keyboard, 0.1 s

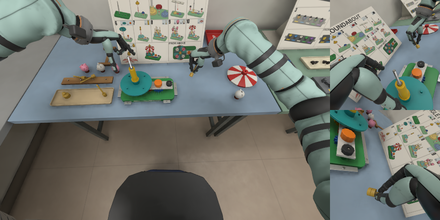R 122 374 396, -4 100 -4, -74 -1 67, 0, tips 13 31 104, 14 44 106, 6 37 53. L -140 277 341, 34 92 -20, -50 0 -87, 59, tips 12 11 103, 13 -86 105, 5 -37 63. Base. Head 1 46. Camera 440, 0 88 47, 100 0 0

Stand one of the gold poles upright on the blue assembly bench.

R> d1 r1 w1 i3 l3
